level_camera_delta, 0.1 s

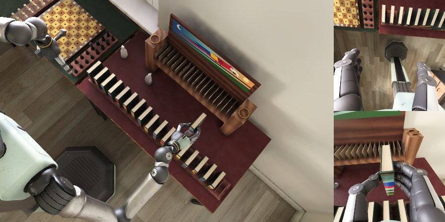R 201 1250 309, 64 42 64, 71 -2 -70, 19, tips 0 -22 144, 23 15 147, 0 15 146, -23 15 146. L -413 1045 551, 0 100 0, 74 0 -67, 126, tips 0 76 145, 23 -74 147, 0 -74 147, -23 -74 147. Base. Camera 1552, 6 95 30, 100 -6 0

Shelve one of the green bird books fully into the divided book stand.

R469499542500500500485t500524489i500487495m500487495r500487495 L500500500500500500500 B500500500
